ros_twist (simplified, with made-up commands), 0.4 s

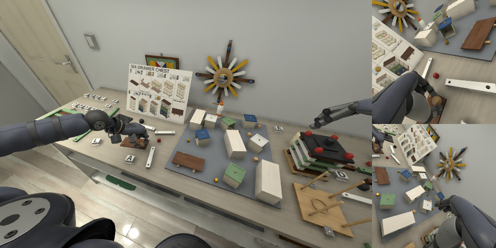R 420 -250 281, 0 0 -100, 82 58 0, 96, tips 15 -12 123, 21 106 124, 4 106 125, -13 107 122, -28 104 102. L 422 353 34, 1 0 -100, -87 49 -1, 8, tips 15 -31 124, 15 -63 125, 7 -45 62, -10 -43 56, -22 -42 51. Base. Head 19 42. Camera 129 27 498, 71 24 -66, 33 -95 0

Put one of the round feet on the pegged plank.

right_twist: {linear: {x: 0.000, y: 0.000, z: 0.000}, angular: {x: 0.00, y: 0.00, z: 0.00}}
right_gripper: {position: 0.096}
right_thumb: {thumb_x: 0.000, thumb_y: 0.000, thumb_z: 0.000}
right_index: {index_x: 0.000, index_y: 0.000, index_z: 0.000}
right_middle: {middle_x: 0.000, middle_y: 0.000, middle_z: 0.000}
right_ring: {ring_x: 0.000, ring_y: 0.000, ring_z: 0.000}
right_little: {little_x: 0.000, little_y: 0.000, little_z: 0.000}
left_twist: {linear: {x: 0.003, y: 0.001, z: -0.013}, angular: {x: 0.04, y: 0.01, z: 0.00}}
left_gripper: {position: 0.000}
left_thumb: {thumb_x: 0.000, thumb_y: 0.000, thumb_z: 0.000}
left_index: {index_x: 0.000, index_y: 0.000, index_z: 0.000}
left_middle: {middle_x: 0.000, middle_y: 0.000, middle_z: 0.000}
left_ring: {ring_x: 0.000, ring_y: 0.000, ring_z: 0.000}
left_little: {little_x: 0.000, little_y: 0.000, little_z: 0.000}
cmd_vel: {linear: {x: 0.000, y: 0.000}, angular: {z: 0.000}}
head: {pan: 0.00, tilt: 0.00}
